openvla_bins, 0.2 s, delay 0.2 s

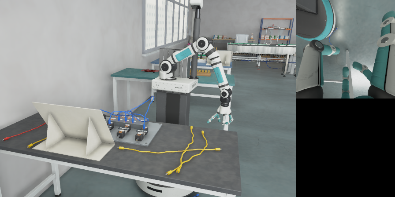R 583 194 1946, 0 94 34, 40 31 -86, 44, tips 0 -37 140, 113 -37 129, 16 22 133, -15 21 133, -113 -37 129. Base. Camera 1499, 1 -96 -29

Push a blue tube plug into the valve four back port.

133 133 135 125 122 127 45 128 131 128 128 128 128 128 128 128 129 127 128 128 128 128 128 128 128
